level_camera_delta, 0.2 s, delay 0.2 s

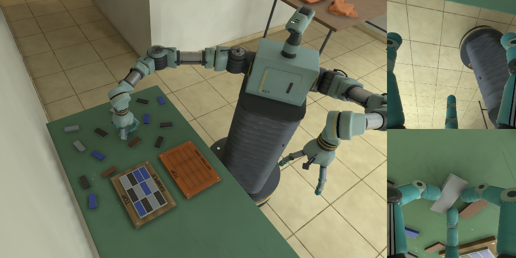R -245 1005 806, 1 100 0, 89 -1 -46, 31, tips 0 -26 132, 19 13 131, -19 12 131. L 448 752 480, 0 100 0, -96 0 29, 142, tips 0 82 147, 71 -41 147, -71 -41 147. Base. Camera 1830, 6 76 65, 100 -8 0

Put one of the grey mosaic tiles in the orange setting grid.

R563479465500467500485t500503498i499497499m501498499 L500500500 B500500500
